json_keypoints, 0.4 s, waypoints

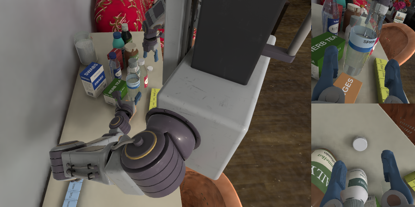R 426 -439 838, -1 1 -100, -100 2 1, 54. L 349 -119 882, 39 -91 -11, -92 -40 3, 72. Base. Camera -40 362 1536, 31 -57 -76, -88 -48 0
{"right": {"points": [427.4, -439.4, 957.5, 463.0, -439.5, 837.1, 389.0, -437.9, 838.0]}, "left": {"points": [301.9, -9.3, 895.0, 306.8, -137.2, 883.2, 391.2, -100.6, 880.7]}, "base": [0.0, 0.0, 0.000]}

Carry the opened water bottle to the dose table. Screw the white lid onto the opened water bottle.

{"right": {"points": [432.6, -438.0, 886.4, 469.5, -436.9, 766.4, 395.6, -439.6, 766.4]}, "left": {"points": [341.0, -101.3, 873.7, 347.6, -229.4, 865.6, 431.7, -192.0, 865.5]}, "base": [-0.1, 0.0, 0.000]}
